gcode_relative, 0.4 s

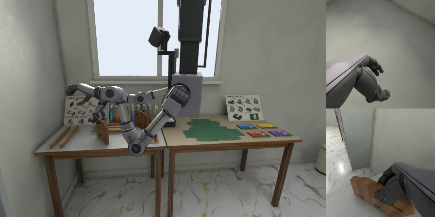R 659 -62 941, -34 17 -92, 53 85 -4, 12, tips 16 32 124, 22 59 125, 5 58 125, -12 43 56, -28 40 51. L 577 314 1221, 78 12 -61, -62 11 -77, 49, tips 15 -15 124, 23 -79 126, 5 -79 125, -14 -80 122, -35 -80 110. Base. Camera -36 1119 1438, 16 -95 -28, -98 -17 2

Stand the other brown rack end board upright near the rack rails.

T1 G91 G1 X0.0 Y-0.2 Z-4.7 A0.2 B-0.2 C0.1 S0.0
T2 G91 G1 X0.0 Y0.0 Z0.0 A0.0 B0.0 C0.0 S49.3
M100 (base) -0.3 -0.4 0.0
